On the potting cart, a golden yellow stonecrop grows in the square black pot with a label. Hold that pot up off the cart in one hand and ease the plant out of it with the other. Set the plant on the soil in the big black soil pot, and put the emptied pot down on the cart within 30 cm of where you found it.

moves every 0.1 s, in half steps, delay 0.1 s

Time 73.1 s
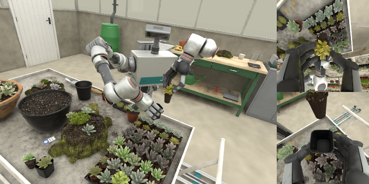C529 R530616409564569534547500412050t500464645i523534647m500532647r477530646e450558460 L550587420467593482547500412041t500528644i523473646m500469647r477480645e613550500

R480502490e491510499 L508500503
L503500502
R498500499
hold
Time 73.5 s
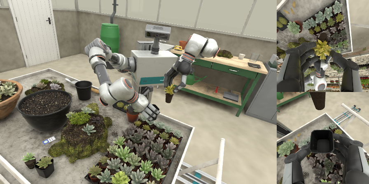C529 R527617407564569534547500412050t500464645i523534647m500532647r477530646e449560460 L551586420467593482547500412041t500528644i523473646m500469647r477480645e614550500

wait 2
B500500496
B500500489
B501501482
B501501475
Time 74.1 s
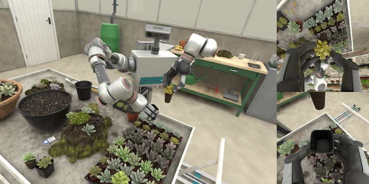C529 R525617408564569533545500411050t500464645i523534647m500532647r477530646e448560461 L549586420467593483545500411041t500528644i523473646m500469647r477480645e613550499

L500500500 B500501468
B500500461
B501500455
B501501449
